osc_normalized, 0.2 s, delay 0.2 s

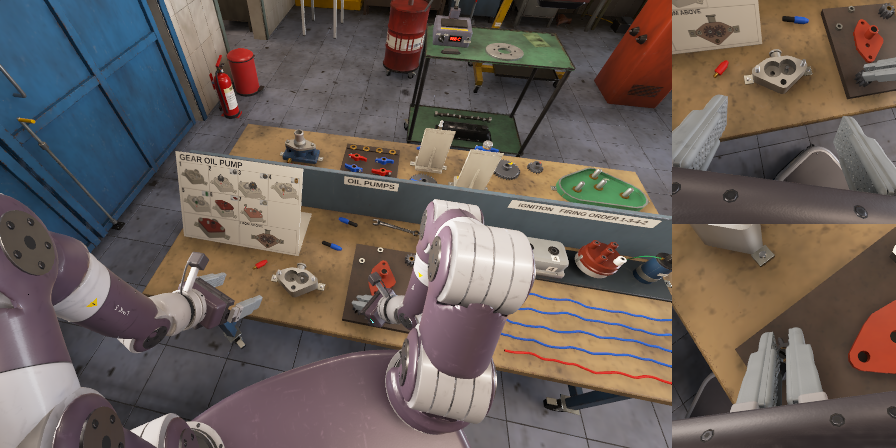R 339 -196 60, 56 35 -75, 53 -85 0, 11. L 358 94 283, 45 -51 -73, -75 -66 -1, 94. Base. Camera 13 -23 907, 58 -18 -79, -30 -95 0

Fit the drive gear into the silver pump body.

[0.008, 0.002, 0.129, 0.000, 0.000, 0.000, 0.85, 0.002, -0.001, -0.001, 0.000, 0.000, 0.000, -1.00, 0.000, 0.000, 0.000]
